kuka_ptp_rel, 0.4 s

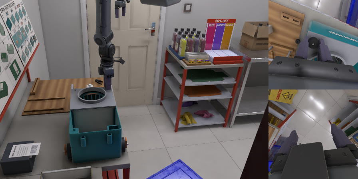R joints 102 49 -118 95 -70 6 136, 502 -329 389, 0 0 -100, 0 -100 0, 94. L joints 33 99 -113 118 -11 -20 139, 71 493 192, 0 0 -100, -76 65 0, 28. Torso joints 751. Base. Camera -586 1430 795, 41 -78 -48, -88 -48 4

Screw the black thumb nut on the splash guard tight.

R: PTP_REL {A1 -0.07, A2 0.01, A3 -0.02, A4 0.02, A5 0.06, A6 -0.05, A7 0.02}
L: PTP_REL {A1 2.20, A2 0.08, A3 -2.07, A4 -0.07, A5 -0.15, A6 -0.03, A7 -4.69}
L: GRIP(14.8)
